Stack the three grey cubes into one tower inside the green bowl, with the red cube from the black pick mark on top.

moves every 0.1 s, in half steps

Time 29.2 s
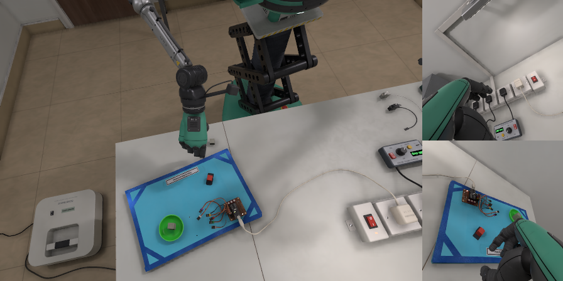C564 R486650319500600499494499400016t515525624i515569626m506544574r490540566l478539560e444569410 L610586320500600500462500593096t515512623i521394624m504394625r487393622l472396602e659564400

R531538578
R523542556
R515538537
R508522519
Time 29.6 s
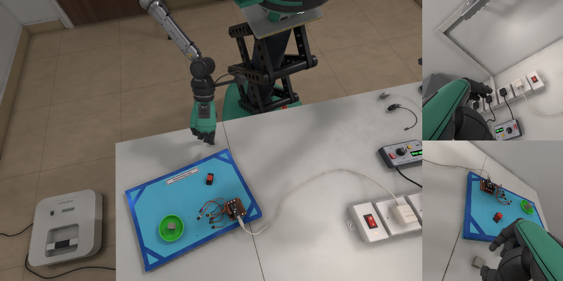C564 R491658331500600499494499400016t515525624i515569626m506544574r490540566l478539560e444569413 L610586320500600500462500593096t515512623i521394624m504394625r487393622l472396602e659564400

hold
R500500502
hold
R498502500502498500500
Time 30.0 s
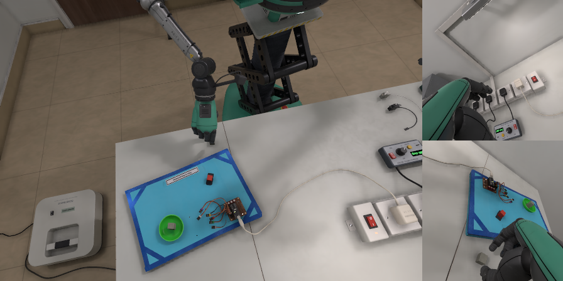C564 R491659332500600500495500400016t515525624i515569626m506544574r490540566l478539560e444569413 L610586320500600500462500593096t515512623i521394624m504394625r487393622l472396602e659564400

R497516494502496500500
R499530490500492500500
R499536492500490500500
R498534498500492500500
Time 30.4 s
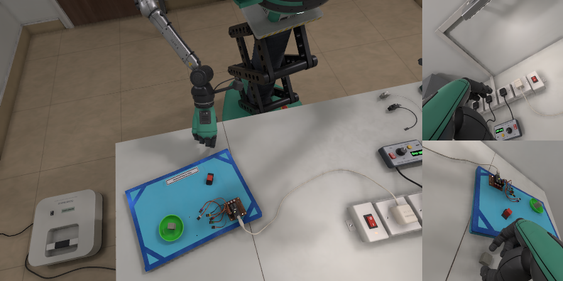C564 R491665330500600501501501400016t515525624i515569626m506544574r490540566l478539560e444570410 L610586320500600500462500593096t515512623i521394624m504394625r487393622l472396602e659564400

R498528500
R500520502
R502512502
Ri500501500
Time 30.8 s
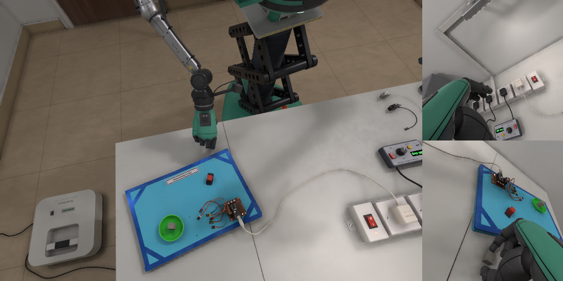C564 R491668330500600499501499400015t515526624i515568625m506544574r490540566l478539560e444572408 L610586321500600500462500593096t515512623i521394624m504394625r487393622l472396602e659564400

R500510502
Ri500501500
Rt500502500i500498500
R502502502t500504500i500497500
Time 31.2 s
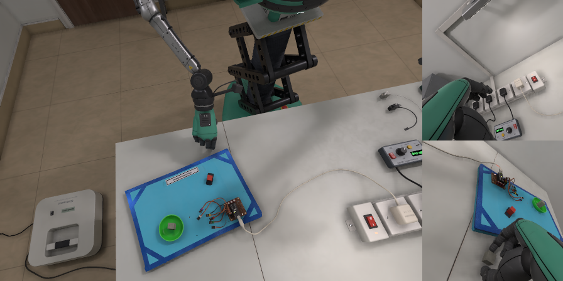C564 R491668330500600500501500400015t515526624i515568625m506544574r490540566l478539560e444572408 L610586321500600500462500593096t515512623i521394624m504394625r487393622l472396602e659564400

R504494502
Rt500504500i501496500
Rt500504500i501496500
R500496502i500496500
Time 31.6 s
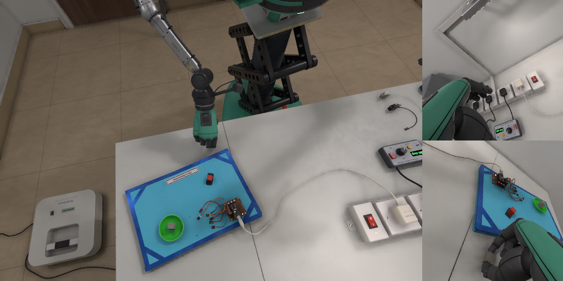C564 R491667330500600500501500400007t515531624i516563625m506544574r490540566l478539560e444571408 L610586320500600500462500593096t515512623i521394624m504394625r487393622l472396602e659564400

Rt500503500i500496500
Rt499500500i500499500
R500496498t500506498i501495498m500500499r500500499l501500499
R498480496t501511496i502490496m500500497r500500497l501500497e499500512
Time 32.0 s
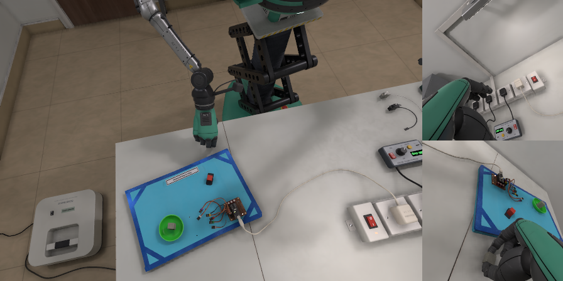C564 R491666330500600501501501400005t515532624i516562625m506544574r490540565l479539559e444571408 L610586320500600500462500593096t515512623i521394624m504394625r487393622l472396602e659564400

R497460492t502514496i502488496
R497438488m500500497r500500497l500500497
R492424481m500500497r500500497l500500498
R482428455498500500500t501511496i501488496m500500497l500500498
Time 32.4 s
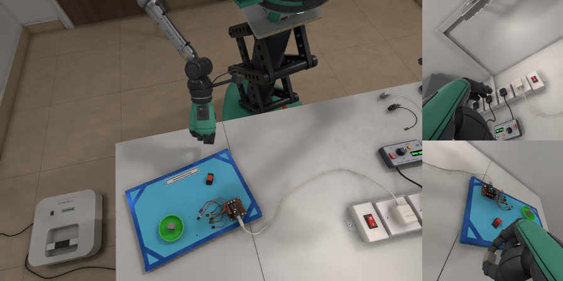C564 R490654328500600501501501400004t515534624i516562625m507544570r490540562l479539556e444568413 L610586320500600500462500593096t515512623i521394624m504394625r487393622l472396602e659564400

R472444430m500500497r500500497l501501498
R464470413500502500500
R461492403m500500497r500501497l500501498
R459500399
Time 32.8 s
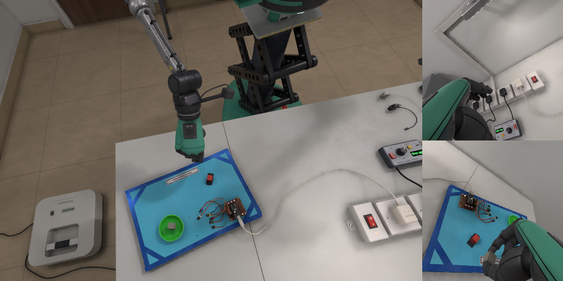C564 R482647307501600501501501400004t515533623i515561625m507544566r491541558l479541553e445570405 L610586320500600500462500593096t515512623i521394624m504394625r487393622l472396602e659564400

R459502399498502500500m500500497l500500498
R459502399m500500497r499501499l500501498
R457502401498502502500
R457502399
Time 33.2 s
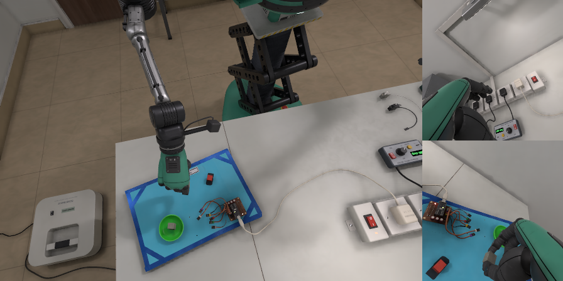C564 R473647286501600501500501400004t515533623i515561625m507544563r490542557l478542551e448578391 L610586320500600500462500593096t515512623i521394624m504394625r487393622l472396602e659564400

R457504399498502502500m500501499r500501499
R460506407498504502500
R465506417
R470508432
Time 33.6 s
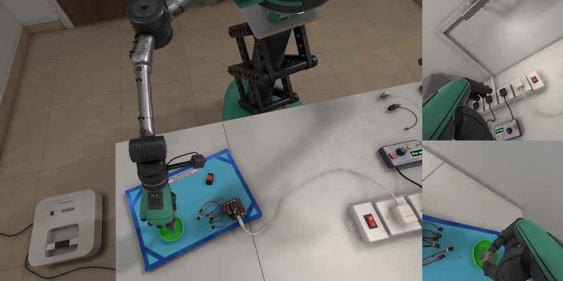C564 R466648266502600502499502400005t515533623i515561625m507545562r490542556l478542551e457587375 L610586320500600500462500593096t515512623i521394624m504394625r487393622l472396602e659564400

R478510450e540516454
R485504471
R493500491
R498500500498502502500
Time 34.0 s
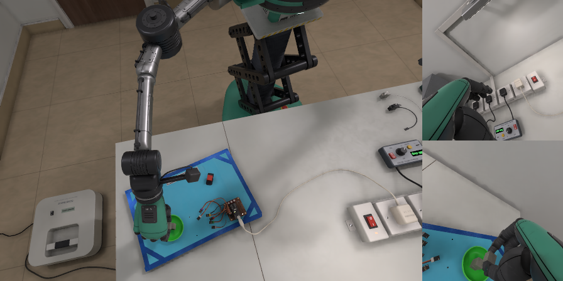C564 R463649261501600501499501400005t515533623i515561625m507545562r490542556l478542551e463590369 L610586320500600500462500593096t515512623i521394624m504394625r487393622l472396602e659564400

hold
hold
hold
hold
R500510502
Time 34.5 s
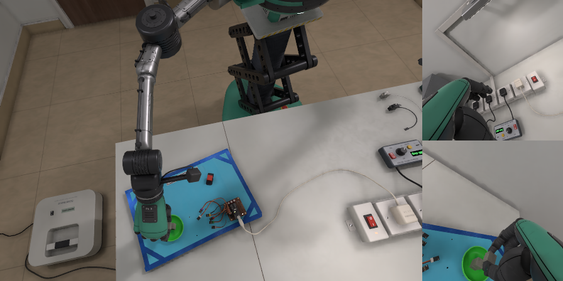C564 R463649261500600500498500400005t515533623i515561625m507545562r490542556l478542551e463590369 L610586320500600500462500593096t515512623i521394624m504394625r487393622l472396602e659564400

R502520504500502500500
R502524504
R502520502500502500500
R500514500
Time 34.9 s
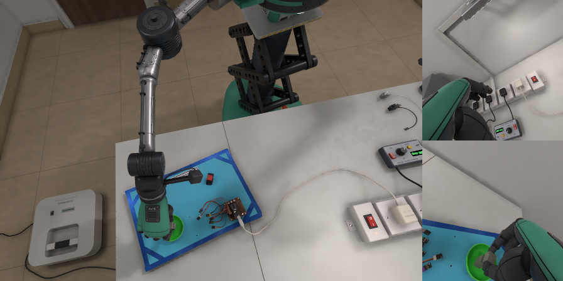C564 R464653261501600500497500400005t515533623i515561625m507545562r490542556l478542551e463591369 L610586320500600500462500593096t515512623i521394624m504394625r487393622l472396602e659564400

R500510500
R500506500
hold
hold
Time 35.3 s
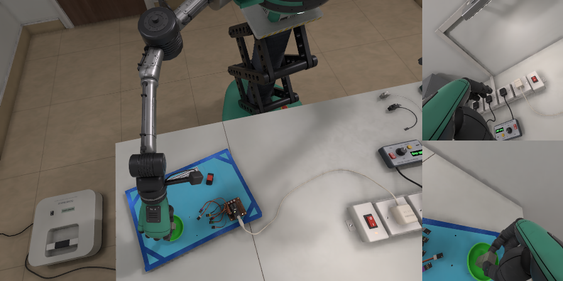C564 R464655261500600500497500400005t515533623i515561625m507545562r490542556l478542551e464591368 L610586321500600500462500593096t515512623i521394624m504394625r487393622l472396602e659564400

hold
Rt501506498i501494498
Rt500501500i500500501
Rt500499500i500501500
Rt500498500i500501500
Rt500498500i500502499
Rt500497500i500503500
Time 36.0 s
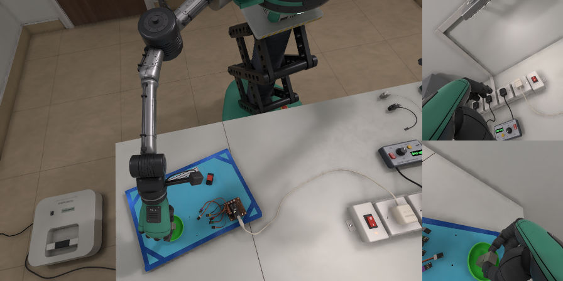C564 R464655261500600501497501400008t515531624i515563625m507545562r490542556l478542551e464592368 L610586320500600500462500593096t515512623i521394624m504394625r487393622l472396602e659564400

hold
Rt500497500i500502500m500499505r500500503l500498504
R500488500t500497500i500502500m500498507r500499504l500499503
R500468500t500497501m500499508r500498507l500498506
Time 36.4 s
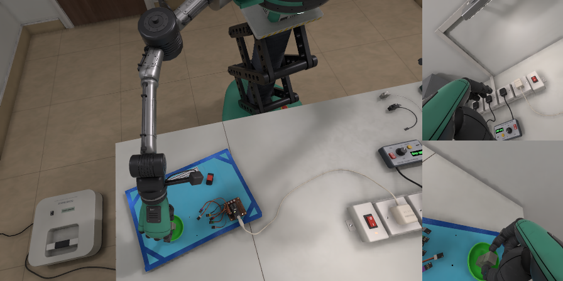C564 R464654261500600500497500400013t515527624i515567625m507544567r490542559l478540553e463591368 L610586320500600500462500593096t515512623i521394624m504394625r487393622l472396602e659564400

R509452511500502500500
R523448532500506500500m499500505r500499505l500500503
R541462557500508500500i499501500m499500502r500500502l501500502
R557488577500510500500m500500502r500500502
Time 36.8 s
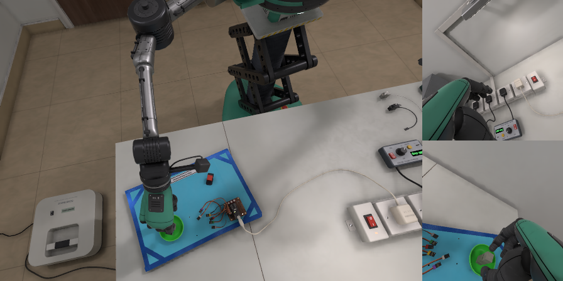C564 R468645268500600500493500400015t515525625i515568625m506543573r490540565l478540558e457586375 L610586320500600500462500593096t515512623i521394624m504394625r487393622l472396602e659564400

R564506589502510498500
R566512593502508498500l500500501
R564518589502508498500m500500501
R559528581502508500500
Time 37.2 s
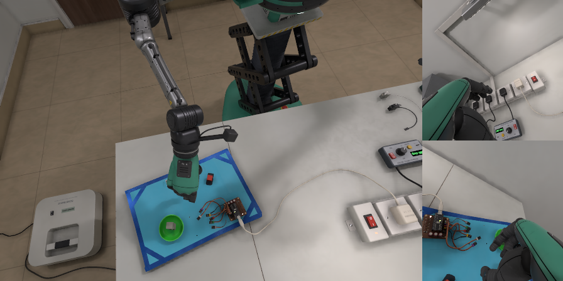C564 R480647285500600499486499401016t515525625i515569625m507543573r490540566l479539559e450581387 L610586320500600500462500593096t515512623i521394624m504394625r487393622l472396602e659564400

R548534566502510500500
R534538549504510498500
R521530530502506498500
hold
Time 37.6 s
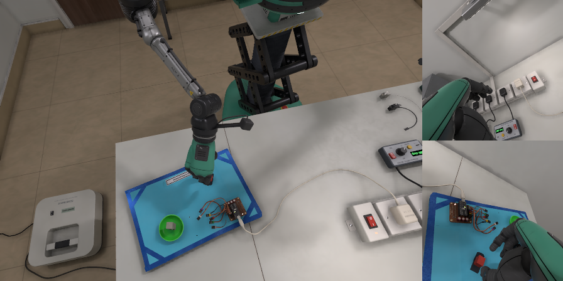C564 R490654298500600499479499402016t515525625i515569625m507543574r490540566l479539559e449580389 L610586320500600500462500593096t515512623i521394624m504394625r487393622l472396602e659564400

R502504504
R500500500502500500500
hold
hold
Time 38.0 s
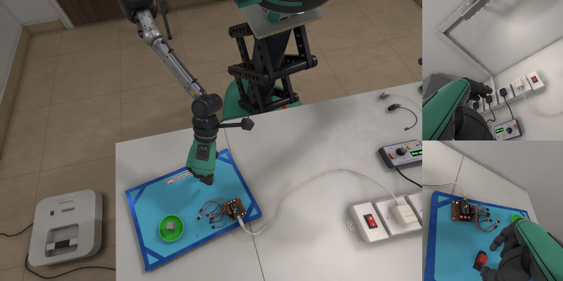C564 R490655298500600500479500402016t515525625i515569625m507543574r490540566l479539559e449580389 L610586320500600500462500593096t515512623i521394624m504394625r487393622l472396602e659564400

R495514494
R493530491
R495536494
R500534498
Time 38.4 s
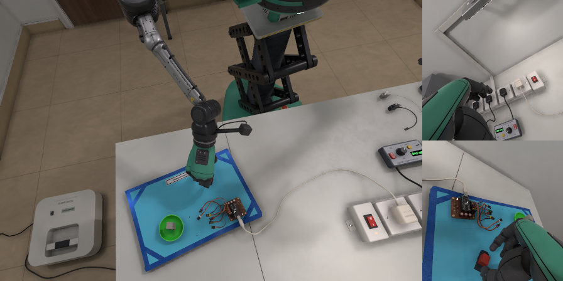C564 R489660297500600501479501402016t515525625i515569625m507543574r490540566l479539559e450581387 L610586320500600500462500593096t515512623i521394624m504394625r487393622l472396602e659564400

R500528500
R500520502
R500510502
hold
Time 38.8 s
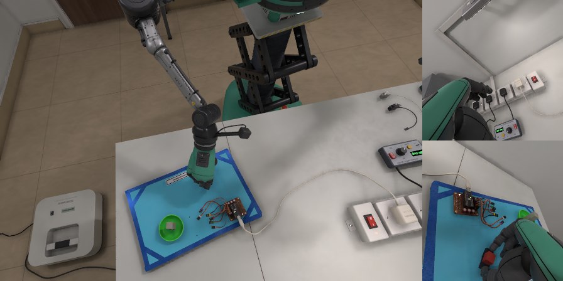C564 R489663296500600500479500402015t514526624i515569625m507543574r490540566l479539559e450582386 L610586321500600500462500593096t515512623i521394624m504394625r487393622l472396602e659564400

R500508500t501500500
Ri501499501
Rt501503500i501498501
R502500500t500505500i500496500
R504494502t500505500i500495500
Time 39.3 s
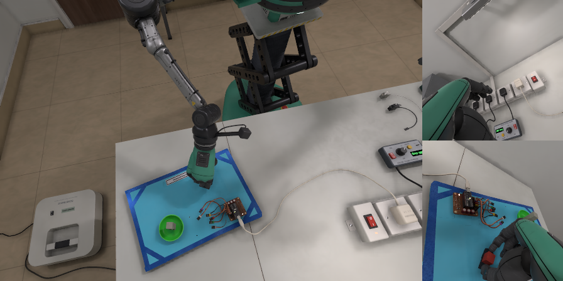C564 R489663296500600500479500402013t515528624i515568626m507543574r490540566l479539559e450582386 L610586321500600500462500593096t515512623i521394624m504394625r487393622l472396602e659564400

Rt500504500i500494500
Rt500504500i500495500
Rt500504500i501494500
Rt500504500i501494500
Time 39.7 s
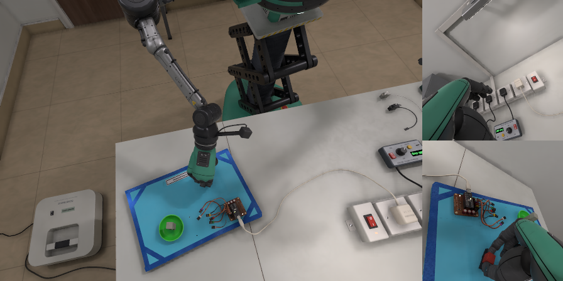C564 R489663296500600500479500402005t515532625i516561626m507543574r490540566l479539559e450582386 L610586320500600500462500593096t515512623i521394624m504394625r487393622l472396602e659564400

R500498500i501496499
Rt501509497i501491496m500500498r500500498l500500498
Rt502514495i502487495m500500497r500500497l501500497
R500496500t501515495i502487495m500500497r500500497
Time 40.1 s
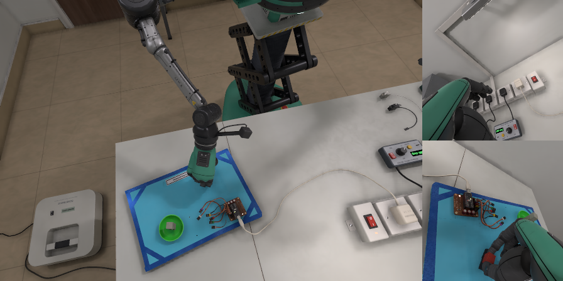C564 R489663296500600500479500402003t515533624i516560625m507543572r490540564l479539557e450582386 L610586320500600500462500593096t515512623i521394624m504394625r487393622l472396602e659564400

R498482496t501515495i502486495m500500497r500500497l501501497
R495464494500498500500m500500497r500500497
R493446493500496500500m500500497r500500497l500500498
R491434487500494500500m500500497r500500497l500500498
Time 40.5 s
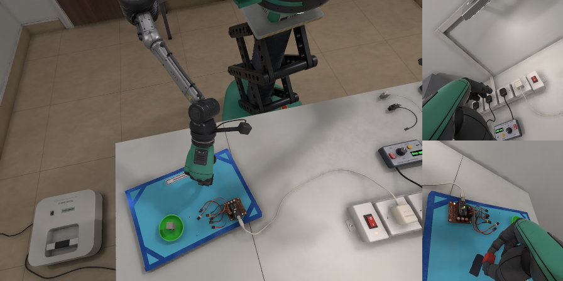C564 R488654295500600500481500402003t515533624i516560625m507544568r490540560l479540554e449580388 L610586320500600500462500593096t515512623i521394624m504394625r487393622l472396602e659564400

R479428472500492500500
R466434455500492500500m500500497r500501497l500501498
R454460438500492500500
R445486427500492500500t502514495m500500497l500501498
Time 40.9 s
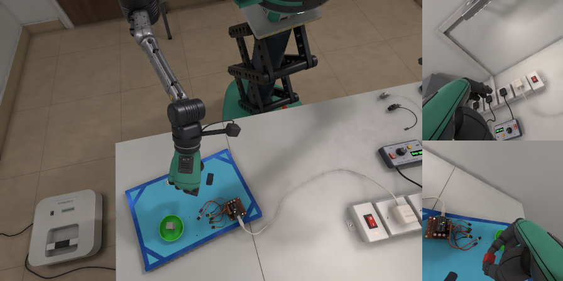C564 R480643284500600501487501401003t515533624i516560625m507544565r490541557l479541552e450580387 L610586321500600500462500593096t515512623i521394624m504394625r487393622l472396602e659564400

R441500421498492500500m500501498r499501499l500501499
R441502421498492502500
R446504429498492502500e532520453
R450506438498492502500m500501499r500502499e534514455
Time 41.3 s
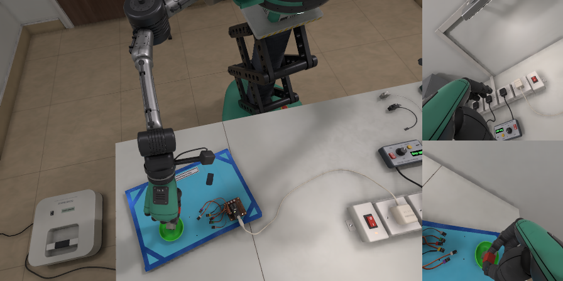C564 R470643270501600501493502400004t515533624i516560625m507545564r490541557l478542551e456586377 L610586320500600500462500593096t515512623i521394624m504394625r487393622l472396602e659564400

R459506447496492502500
R471510462498494502500
R482506479
hold
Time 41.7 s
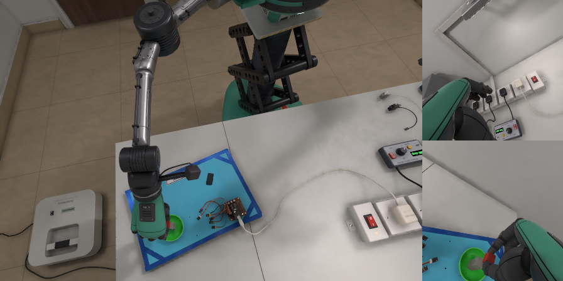C564 R463645261500600501498501400004t515533624i516560625m507546563r490543556l478542551e462588369 L610586320500600500462500593096t515512623i521394624m504394625r487393622l472396602e659564400

hold
hold
R502510500500502500500
R502522500500504500500
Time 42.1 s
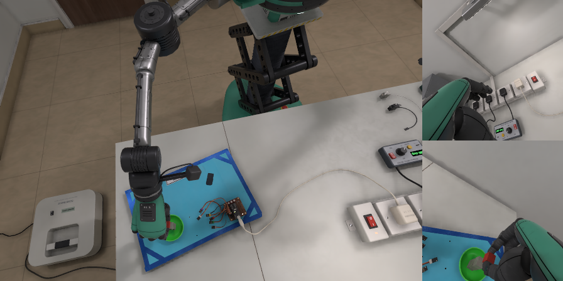C564 R463646261500600500497500400004t515533624i516560625m507546563r490543556l478542551e462588369 L610586320500600500462500593096t515512623i521394624m504394625r487393622l472396602e659564400

R502524502500506500500
R500520502500506500500
R500514502498504500500
R500510500
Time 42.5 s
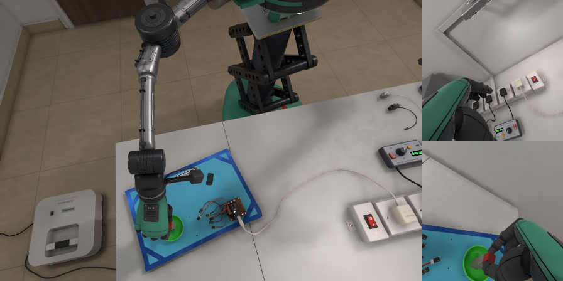C564 R463650261500600500493500400004t515533624i516560625m507546563r490543556l478542551e462590369 L610586320500600500462500593096t515512623i521394624m504394625r487393622l472396602e659564400

hold
R500502500
hold
hold
Rt502511497i502489497
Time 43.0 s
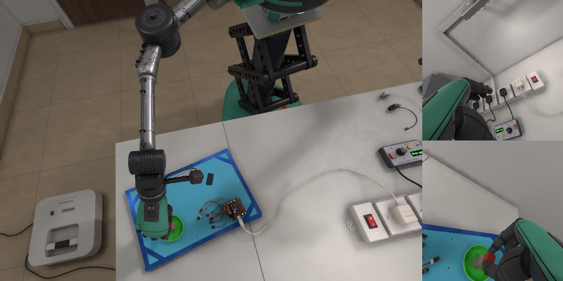C564 R463651261500600500493500400004t515533624i516560625m507546563r490543556l478542551e462590369 L610586320500600500462500593096t515512623i521394624m504394625r487393622l472396602e659564400

Rt501504499i501496499
Rt500499500i500501500
Rt500499500
Rt500498500i500502500
Rt500498500i500502500
Rt500494500i499506500m500500502r500499501l500499501
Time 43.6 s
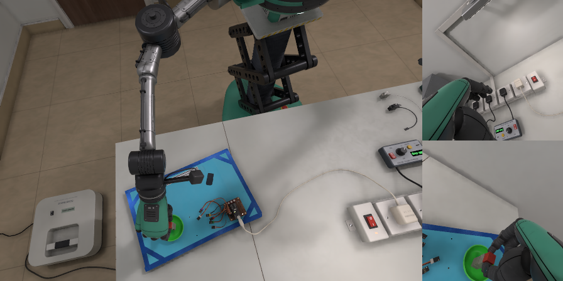C564 R463651261500600500493500400008t515531624i516562626m507546563r490543556l478542551e462590369 L610586320500600500462500593096t515512623i521394624m504394625r487393622l472396602e659564400

Rt500494500i499507500m500501504r500499502l500500503
Rm500499505r500498506l500499504
Rm499498507r500499504l501497504
Rr500497504l501498504
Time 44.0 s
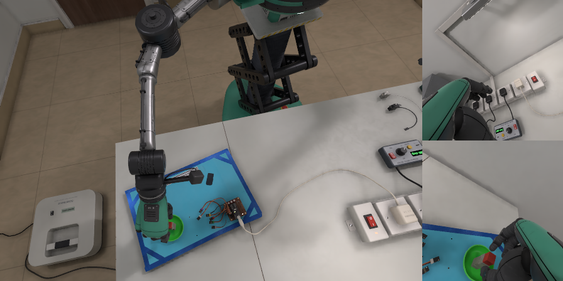C564 R463651261500600500493500400017t515525624i515569626m507544569r490541561l478540555e462590369 L610586320500600500462500593096t515512623i521394624m504394625r487393622l472396602e659564400

Rm500500502r500498503l501499504
R500494500m500500502r500499503
R500478500m500500502
R500456502r500501501l500500501
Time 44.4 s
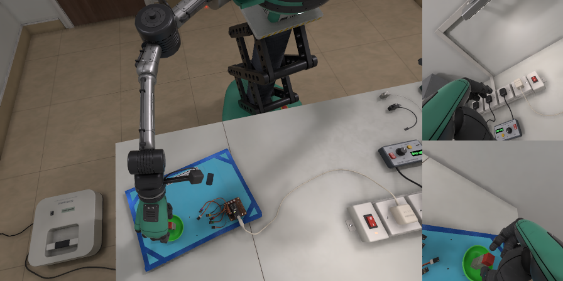C564 R463650261500600500493500400017t515525624i515570626m506544572r490539564l479539559e462589369 L610586320500600500462500593096t515512623i521394624m504394625r487393622l472396602e659564400

R503434510m500500502r500501501
R502420520r500501501
R504422542
R505432560r500500501
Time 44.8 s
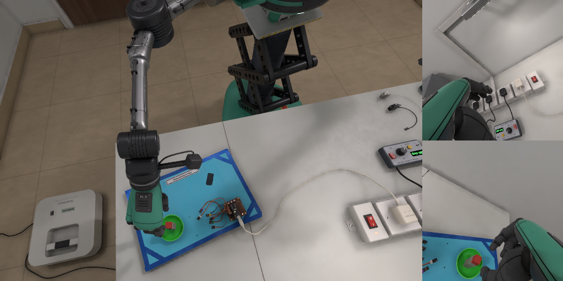C564 R464634266500600499493499400017t515525624i515570626m506543574r490540565l479539560e457585375 L610586320500600500462500593096t515512623i521394624m504394625r487393622l472396602e659564400

R503448560
R502464548
R502484526
R503496508
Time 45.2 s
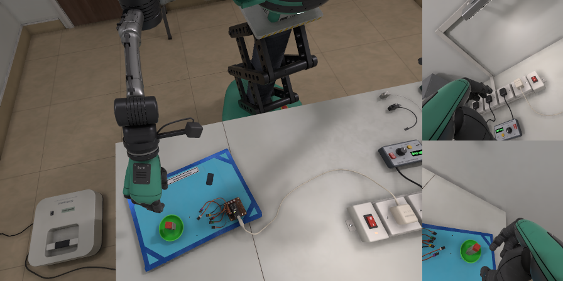C564 R464626276499600499493499400017t515525624i515570626m506543574r490540566l479539560e451580384 L610586321500600500462500593096t515512623i521394624m504394625r487393622l472396602e659564400

hold
hold
hold
hold
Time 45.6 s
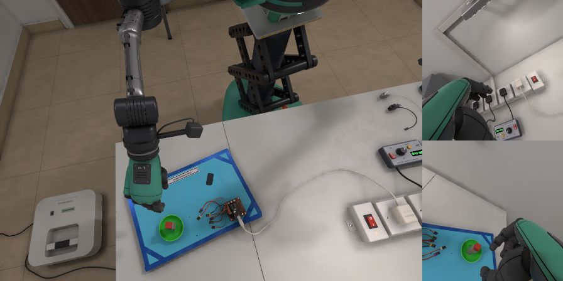C564 R464626276500600500493500400017t515525624i515570626m506543574r490540566l479539560e451580384 L610586320500600500462500593096t515512623i521394624m504394625r487393622l472396602e659564400

hold
hold
hold
hold
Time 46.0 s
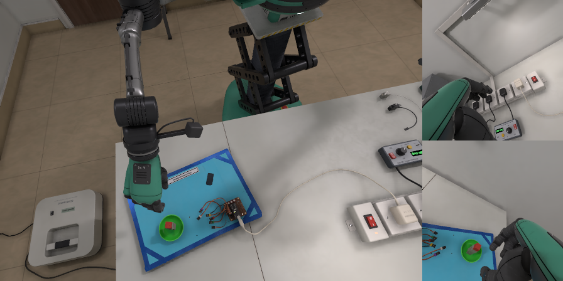C564 R464626276500600500493500400017t515525624i515570626m506543574r490540566l479539560e451580384 L610586320500600500462500593096t515512623i521394624m504394625r487393622l472396602e659564400

hold
hold
hold
hold
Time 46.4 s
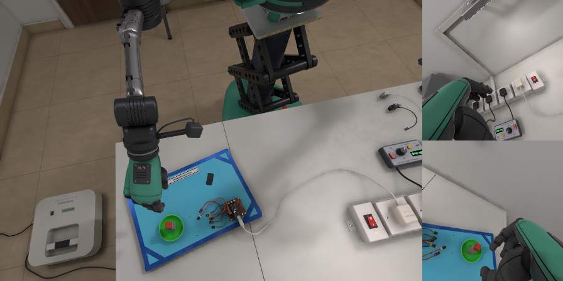C564 R464626276500600500493500400017t515525624i515570626m506543574r490540566l479539560e451580384 L610586320500600500462500593096t515512623i521394624m504394625r487393622l472396602e659564400

done
